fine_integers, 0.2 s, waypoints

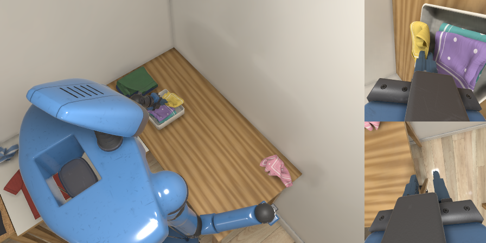R 459 -411 959, 38 2 -93, -2 -100 -3, 34. L 457 430 896, 72 1 -69, -69 0 -72, 4. Base. Camera -26 -515 2378, 28 44 -85, 80 -60 -5
45869,-41124,95939,-30560,461,-6014,3375,45742,43028,89559,-17439,17403,-7407,369,0,0,0

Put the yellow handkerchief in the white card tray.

45850,-41126,95914,-30559,460,-6013,3375,45446,43016,89539,-17515,17456,-7376,582,-1,-12,-1
